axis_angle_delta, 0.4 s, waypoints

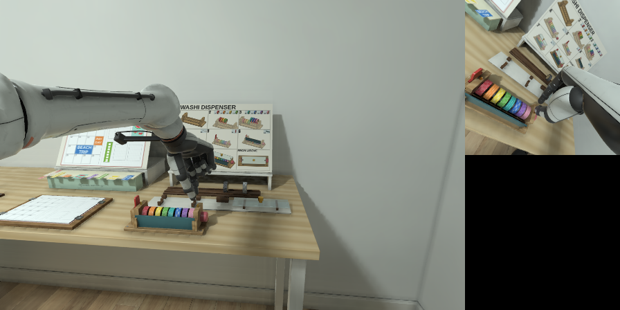R 618 -60 888, 6 -17 -98, 100 2 6, 0, tips 21 52 177, 23 81 179, 9 63 100, -14 58 90, -31 56 82. Base. Camera -18 -298 1169, 95 18 -25, 18 -98 -1

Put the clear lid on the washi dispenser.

position: 10.0 -12.9 -0.5; rotation: 0.88 0.37 0.31 6.8; gripper: 0.1; thumb: 0.0 0.0 0.0; index: 0.0 0.1 0.0; middle: 0.0 0.0 0.6; ring: 0.0 0.0 0.3; little: 0.1 0.0 0.2
base: 0.0 0.0 0.0
